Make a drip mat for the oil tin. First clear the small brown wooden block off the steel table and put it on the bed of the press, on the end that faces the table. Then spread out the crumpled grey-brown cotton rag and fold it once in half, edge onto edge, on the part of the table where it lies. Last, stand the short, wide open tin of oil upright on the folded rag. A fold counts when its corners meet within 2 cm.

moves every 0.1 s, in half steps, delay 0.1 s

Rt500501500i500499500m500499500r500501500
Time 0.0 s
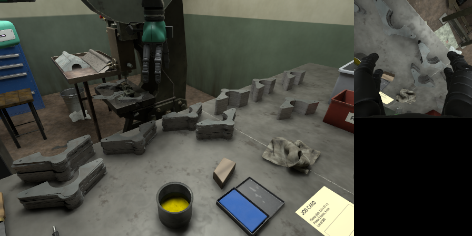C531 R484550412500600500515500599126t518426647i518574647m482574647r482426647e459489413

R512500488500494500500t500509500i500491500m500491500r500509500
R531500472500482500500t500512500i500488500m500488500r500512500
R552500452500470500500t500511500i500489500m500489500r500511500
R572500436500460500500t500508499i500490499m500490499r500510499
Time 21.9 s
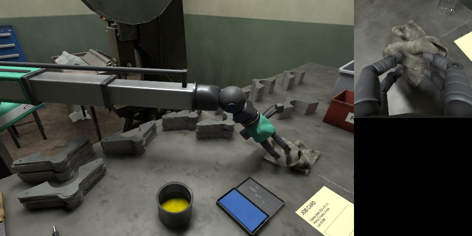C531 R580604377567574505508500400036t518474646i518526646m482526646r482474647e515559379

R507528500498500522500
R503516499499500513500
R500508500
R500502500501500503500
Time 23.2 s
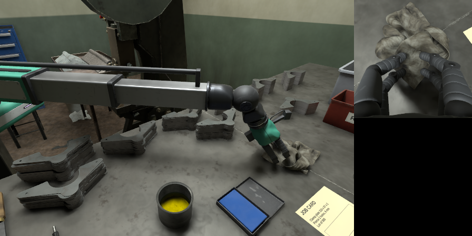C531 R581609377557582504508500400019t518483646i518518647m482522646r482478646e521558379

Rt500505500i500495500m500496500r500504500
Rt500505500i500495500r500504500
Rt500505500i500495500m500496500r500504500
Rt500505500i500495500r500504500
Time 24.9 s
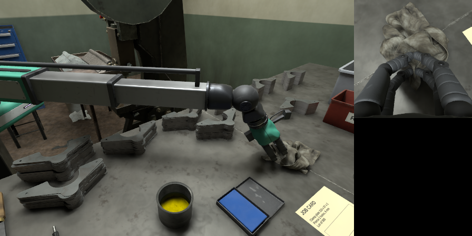C531 R581608377557582504508500400000t518495649i518507649m482510648r482494648e521558379

Rm500494499r500503499
Rt500512495i500483492m500486494r500514494
Rt500521488i500469482m500472485r500527484
Rt500529481i500459470m500462474r500538473
Ri500459470m500461474
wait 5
R497494501501500491500
R491484499502500482500
R482468498503500476500
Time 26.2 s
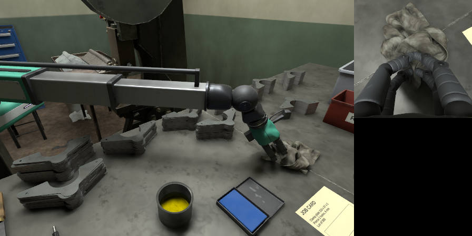C531 R580608377560580504508500400000t518498647i518507649m482510647r482494647e517559379

R474458496503500472500
R465460493502500473500
R454468491502500478500
R450478490501500487500
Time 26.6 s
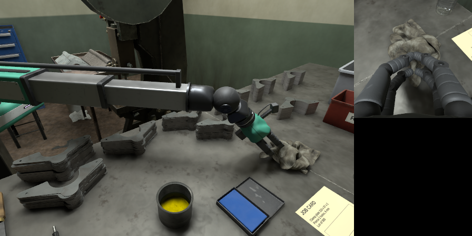C531 R574599376574567506508500400000t518498647i518507649m482510647r482494647e502559377

R445488490500500493500
R445496490
R445502490
R447514491500500507500
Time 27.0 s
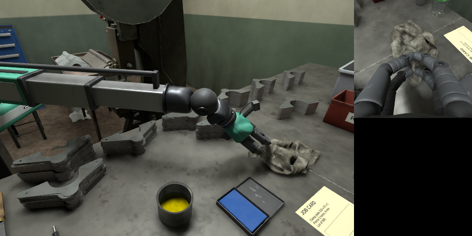C531 R562597374578563506508500400000t518498647i518507649m482510647r482494647e488559376

R451524491500500516500
R465534493498500522500
R478538494497500528500
R490534496499500525500
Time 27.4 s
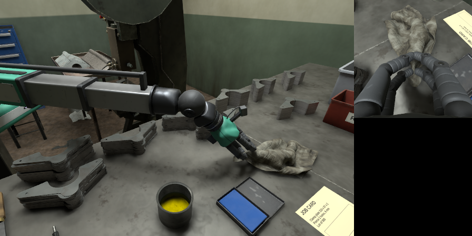C531 R552603372569572505508500400000t518498647i518507649m482510647r482494647e487559375

R494522499498500518500
R496512500
hold
hold
